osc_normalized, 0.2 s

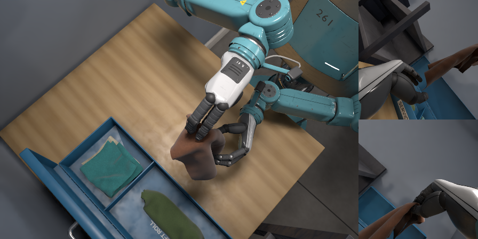R 557 -56 1266, 70 6 -71, 70 6 71, 0, tips 15 38 125, 21 52 126, 3 51 126. L 509 -33 1034, 86 -49 14, -50 -87 0, 31, tips 15 -24 125, 21 -70 126, 4 -70 125. Base. Camera 682 9 1773, -22 -20 -96, -69 72 1

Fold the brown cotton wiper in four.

[0.000, 0.000, 0.000, 0.000, 0.000, 0.000, 0.99, 0.000, 0.000, 0.000, 0.000, 0.000, 0.000, 0.000, 0.000, 0.000, 0.055, -0.019, 0.028, -0.006, -0.006, 0.061, 0.45, 0.001, -0.027, -0.006, 0.000, 0.028, -0.006, 0.000, 0.013, -0.006, 0.000, 0.000, 0.000]
